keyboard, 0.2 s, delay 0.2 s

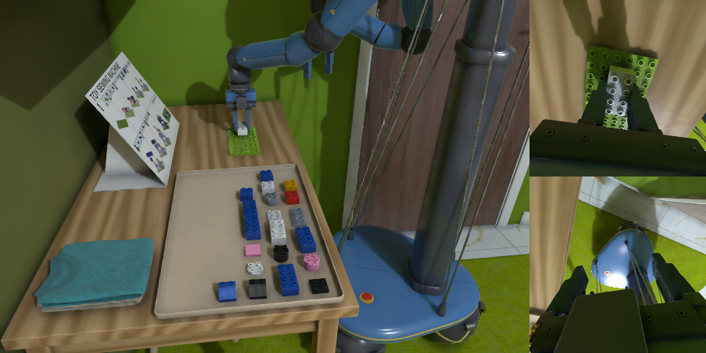R 182 416 1414, 0 100 -1, 78 0 62, 94. L -84 538 1231, -1 100 0, 99 1 11, 30. Base. Camera 574, -1 51 86, 100 2 0

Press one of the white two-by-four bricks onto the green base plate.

L> f3 x30
